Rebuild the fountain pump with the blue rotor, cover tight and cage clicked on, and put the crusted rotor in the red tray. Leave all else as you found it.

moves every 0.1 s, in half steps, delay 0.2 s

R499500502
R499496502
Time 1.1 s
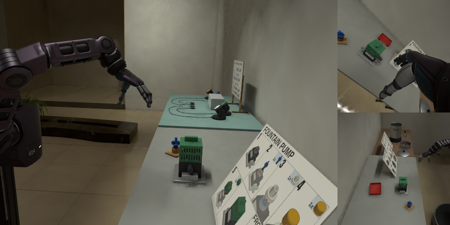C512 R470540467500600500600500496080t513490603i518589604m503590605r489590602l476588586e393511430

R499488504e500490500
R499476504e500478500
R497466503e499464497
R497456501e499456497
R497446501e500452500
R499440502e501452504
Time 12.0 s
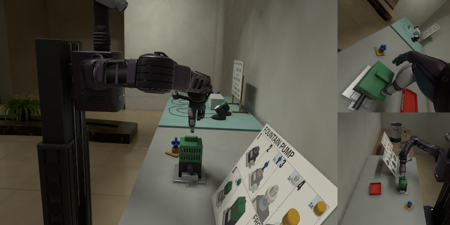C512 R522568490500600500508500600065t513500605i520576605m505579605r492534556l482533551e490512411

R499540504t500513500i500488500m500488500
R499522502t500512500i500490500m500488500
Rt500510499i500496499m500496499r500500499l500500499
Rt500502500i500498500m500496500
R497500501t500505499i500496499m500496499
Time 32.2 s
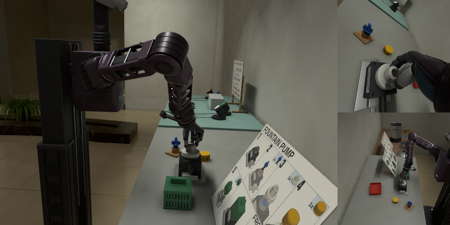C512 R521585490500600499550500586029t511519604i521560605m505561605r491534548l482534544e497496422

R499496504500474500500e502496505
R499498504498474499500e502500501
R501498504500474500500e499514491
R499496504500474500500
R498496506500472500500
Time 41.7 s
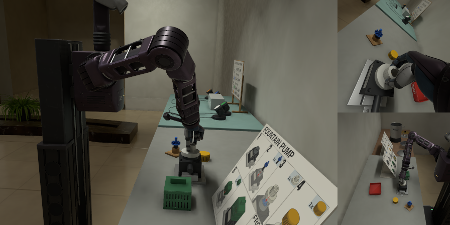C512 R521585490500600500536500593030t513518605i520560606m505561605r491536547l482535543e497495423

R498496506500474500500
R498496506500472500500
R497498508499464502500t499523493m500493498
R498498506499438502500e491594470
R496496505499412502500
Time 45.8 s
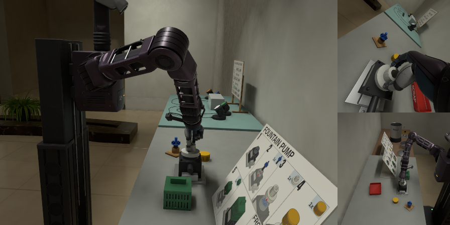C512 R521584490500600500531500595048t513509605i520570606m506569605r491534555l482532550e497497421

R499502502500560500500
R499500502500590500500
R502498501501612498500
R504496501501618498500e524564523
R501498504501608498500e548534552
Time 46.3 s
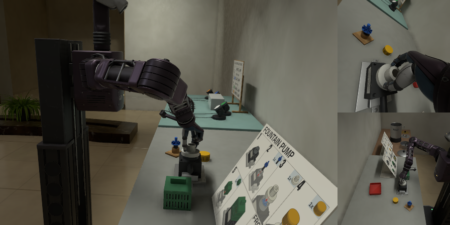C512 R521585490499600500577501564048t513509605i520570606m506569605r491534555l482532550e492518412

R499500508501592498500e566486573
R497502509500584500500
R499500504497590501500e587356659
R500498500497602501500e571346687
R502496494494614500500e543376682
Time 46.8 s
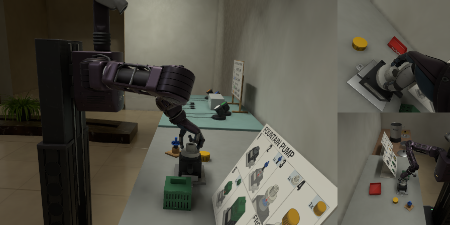C512 R521585491499600503599501490048t513509605i520570606m506569605r491534555l482532550e507511432

R499498496496618501500e517428648
R499498496497606501500e504452611
R499498497497588501500e500470580
R497498501497556501500
hold
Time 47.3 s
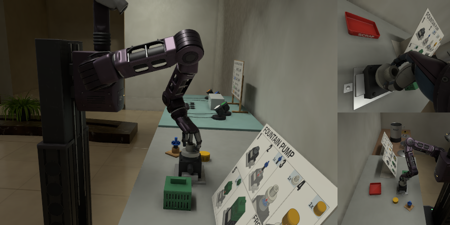C512 R521585490501600501556501417048t513509605i520570606m506569605r491534555l482532550e512492464

hold
hold
hold
R499500502500500500500t500502500i500498500m499497500
Rt500505500i500496500m499495500
Ri500496500m500495500
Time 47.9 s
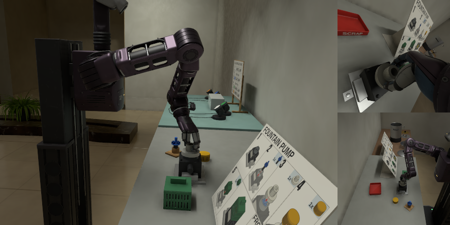C512 R521585490500600500547500411047t513509605i520570606m506569605r491534555l482532550e512492467

Rt500504500i500495500m500495500
Rt500504500i500495500m500495500
Rt500504500i500494500m500500499
Rt500504500i500494500
Rt500505500i500499500
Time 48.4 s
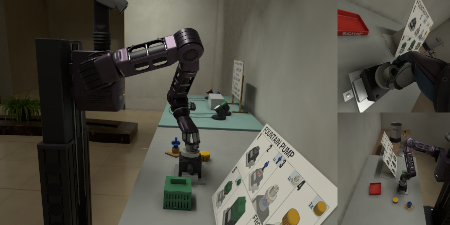C512 R521585490500600500546500411035t513516605i520563606m505564606r491534555l482532550e512492467

hold
Rt500501499i500496499
Rt500508498i499490498m500496499r500500499l500501499
Rt501516496i499486497m500492498r500500497l501501498
Rt502520495i498485497m500490498
R497498501500488500500t502520494l501500498
R497498501500472500500t501517495i498487497m500493498r500500498l500500498
R497498501500442500500t501518495r500500498
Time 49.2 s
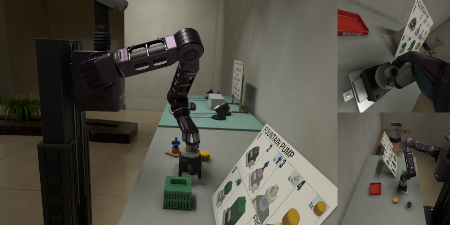C512 R521585490500600500547500412029t513520604i520561606m505563605r491534553l482533548e512492466

R497498501500410500500t500514497i499489498m500495499r500500498l500500498e492488461
R497498501500388500500r500500498e491506421
R499498502500382500500t501517495i499488497m500494498r500500498l500501498
R499498502500380500500t502519495i499487497m500492498r500501498e475516381
R499496504501380498500t502520494r500501498e460530359
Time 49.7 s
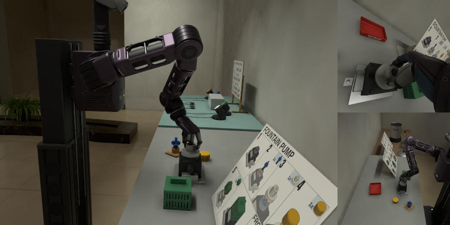C512 R521585490499600500590501457030t512519604i520561606m505563605r492534550l482533545e510491454

R499498504501380498500t502521494l500501499e444546343
R499496502501380498500r500501499e434542361
R499496502498380499500t503521494r500501499l500501499e440522399
R499498502500380500500e461492453
R499496504503402499500e484472492
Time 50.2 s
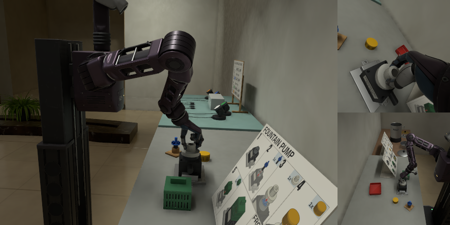C512 R521584490499600500585501552029t512519604i521560606m505562605r492535548l482535543e499498423

R499496504503436499500e499474510
R499496504500462500500e502486507
R499498504500472500500e502494505
R499498504500474500500t503520494e502498505
R499496504500472500500i498489497m499494498e500502500
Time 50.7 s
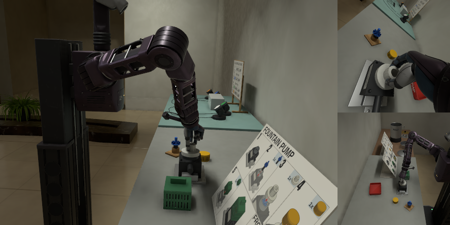C512 R521584490500600500539500592029t513519605i521560606m505562605r492536547l481535543e497494423

R500496506498472499500
R498498506500472500500t501520494m500494498
R498498506500468500500t500522494i498488497
R498498506500446500500t500523493e489590464
R499496504498418499500t499522493
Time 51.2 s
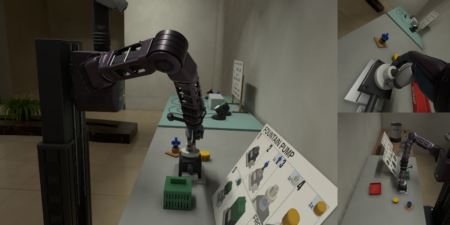C512 R521584490500600500518500598029t515518605i520560606m505561604r492536547l481535543e496502419

R497496503500396500500i499489497
R498496506500384500500
R498496506500380500500e553524567
R498496506500378500500e557504581
R496494505499378502500
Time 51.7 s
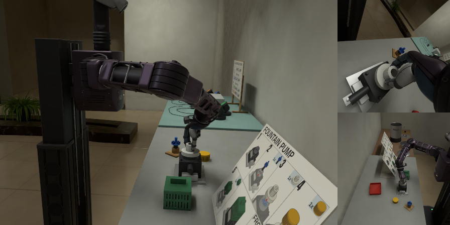C512 R521584490501600500447500585029t515518604i520560606m505561604r492536547l481535543e502517424

R496494507497376501500t498521494i499488497
R496494507498390499500e545422615
R496494505496408499500e532412604
R497494503496440499500e517440574
R496498501496470501500
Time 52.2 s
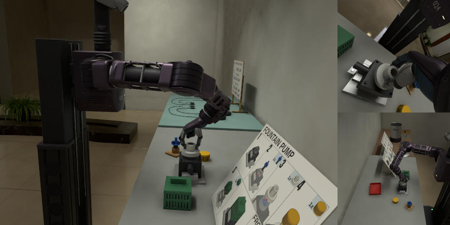C512 R521584490500600502400500506029t514519604i521560606m506561605r492536547l481535543e512507447

hold
Rt502514497i498492498m500495499
Rt504514497
hold
Ri499491498
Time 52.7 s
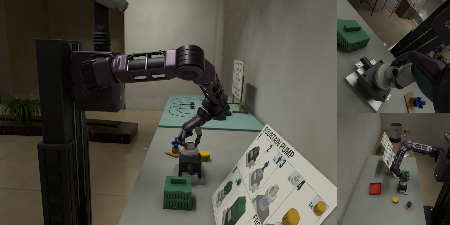C512 R521583490500600500401500487030t510519604i520560605m506563605r492536547l481535543e513505451

hold
R497500501
hold
hold
R497478503e494476498
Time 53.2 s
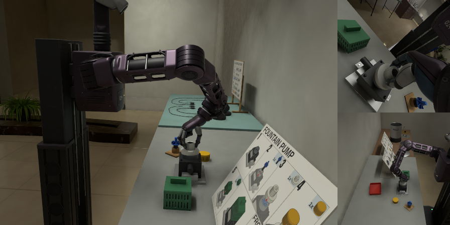C512 R521584490500600500401500487030t512519604i521560605m506562605r492536547l481535543e513505451

R499454502500502500500e492456504
R511438506500512500500t503513497i499492498m499496498e490444509
R524442510500524500500e490448516
R546464514500540500500e497476516
R560490516500552500500t502512498e504508512
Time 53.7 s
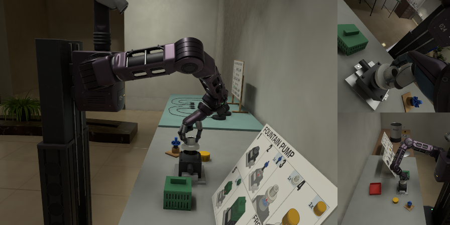C512 R522575490500600500400500492030t513519604i521560605m505562605r492536547l481535543e511496452

R567506519500560500500
R569510520500562500500t501514497
R567510521501562498500t501516496i498491498m500496499e511550498
R567512521501562498500t502517495i498490498m500495499e506552494
R566518518501564498500t502517496e507560492
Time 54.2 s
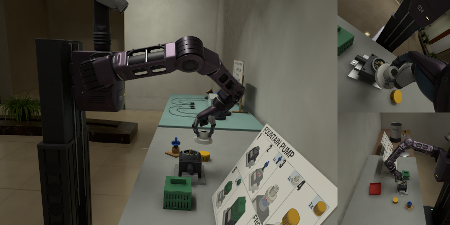C512 R537574494499600500406499535030t513518604i521560605m505562604r492536547l481535543e513502454

R562528517500564500500e507562498
R552548514500562500500e501568490
R542568512501562498500e497570484
R525592508501558498500e490580473
R511608506499554497500e489582475
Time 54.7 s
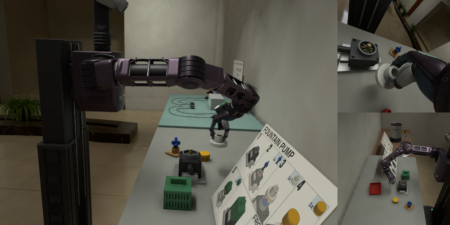C512 R552581498499600500436499577030t513519604i520561606m505562604r492536547l481535543e515517453

R501600503499542497500e483576475
R499584502501532498500
R497558501501518498500
R497540501t501513497i499490498
R497520503t501512497i499491498m501496499
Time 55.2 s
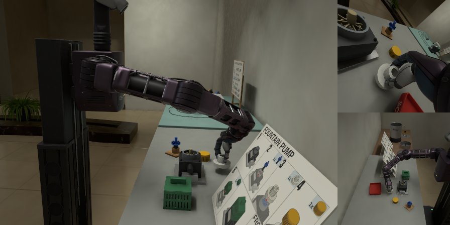C512 R555603499499600500468500595030t513519604i520561606m505562604r492536547l481535543e512533449

Rt500511498
Ri499492499
hold
hold
hold
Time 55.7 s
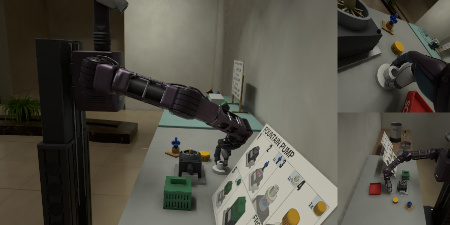C512 R554607499500600500469500595030t512519604i520560606m506562604r492536547l481535543e511535450

Rt501509498i499494499m500498500
R499498502t500503500i500498500m500499500
R499496502t500499500i500501500m500501500
R499492502t500497500i500503500m500503500
R497476501t500495500i500505500m500505500
R497456501t500490499i500510499m500509500r500500501l501498502
R497434501t500492500i500508499m500505500r500498505l500499502
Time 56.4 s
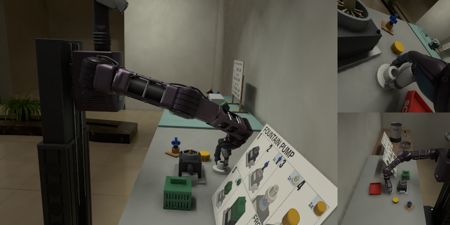C512 R554605499500600500469500595036t512515605i520564606m506566605r492536547l481535543e511534449

R499418504500502500500t501496500i500504500r500499504l500498505e503442478
R499408504l500499503
R496408501500502500500i500499500r500500502
R479416495500512500500l501500501
R457428489500528500500r500500502
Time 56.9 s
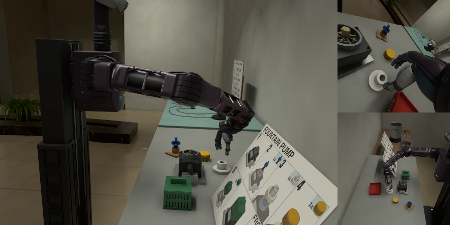C512 R554586499501600500470500595049t513508605i520571606m506571605r492535552l482533547e512521443

R436454484500542500500r500500502l500500501e458432418
R422480482500550500500l500500501
R417498482501554503500r500500502l500500501
R417502484501554503500l500500501
R427502485502548501500l500500501e462440468
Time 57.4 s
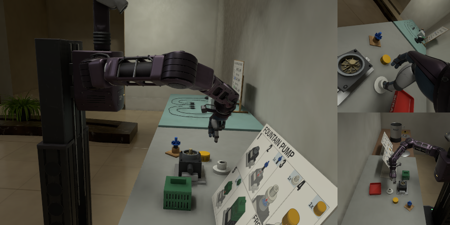C512 R540577495501600499503501600049t513509605i520570605m506571605r492534555l482533549e502506426

R436500489500540500500e474436491
R446502490502534501500r500499500e484426516
R450500491501530503500e487438514
R455500495501524503500e482490483
R465500497499522502500
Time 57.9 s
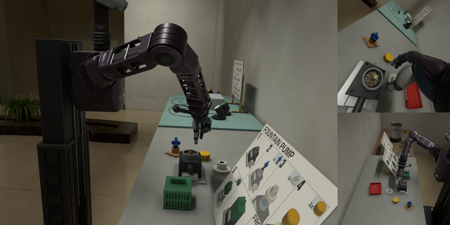C512 R526577491501600500536500593049t513509605i520570605m506571605r492534555l482533550e496490424

R480500495500516500500
R490500499500510500500e486534472
R497500503e494520487
hold
hold
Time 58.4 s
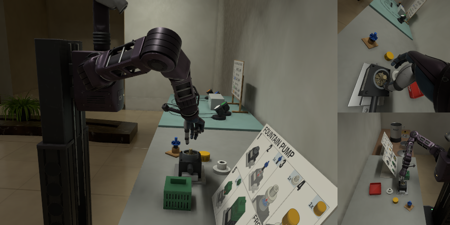C512 R521577490500600500546500589049t513509605i520570605m506571605r492533555l482533550e492497417

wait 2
Rt500501500i500499500
R499506502t500512500i500488500m499488501
R499512502e500520494
R499516502t500507500i500496500m500492500e499528489
R499516502t500505499i499497499m500498499e499530489
